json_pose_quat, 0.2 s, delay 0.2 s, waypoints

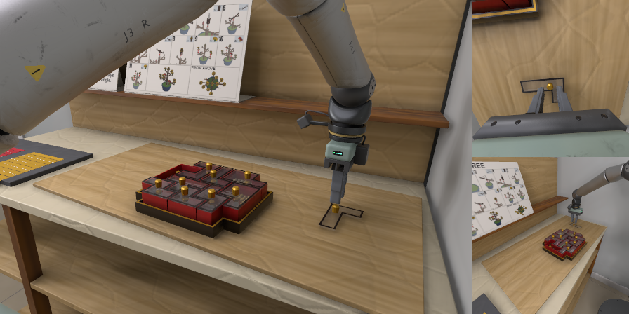R 620 -270 60, 0 0 -100, 100 -10 0, 24. Base. Camera -2 -312 346, 86 38 -33, 41 -91 1
{"arm": {"position": [0.620, -0.270, 0.060], "rotation": [0.000, -0.740, -0.672, 0.000], "gripper": 0.024}, "base": [0.000, 0.000, 0.000]}

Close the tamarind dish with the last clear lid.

{"arm": {"position": [0.619, -0.270, 0.055], "rotation": [-0.002, -0.741, -0.672, 0.001]}}
